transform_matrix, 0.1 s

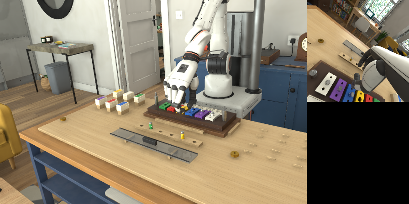R 573 109 933, 0 -1 -100, 100 0 0, 14, tips 24 42 154, 25 92 156, 9 61 105, -14 57 94, -31 55 85. Base. Camera 1372 619 1358, -71 -60 -37, -62 78 -7
matrix: 0.001 1.000 0.003 0.573 1.000 -0.001 -0.008 0.109 -0.008 0.003 -1.000 0.933; gripper: 0.014; thumb: 0.024 0.042 0.154; index: 0.025 0.092 0.156; middle: 0.009 0.061 0.105; ring: -0.014 0.057 0.094; little: -0.031 0.055 0.085
base: 0.000 0.000 0.000

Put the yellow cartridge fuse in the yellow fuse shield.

matrix: 0.001 1.000 0.012 0.621 1.000 -0.001 -0.004 0.127 -0.004 0.012 -1.000 0.917; ring: -0.014 0.057 0.093; little: -0.030 0.055 0.085
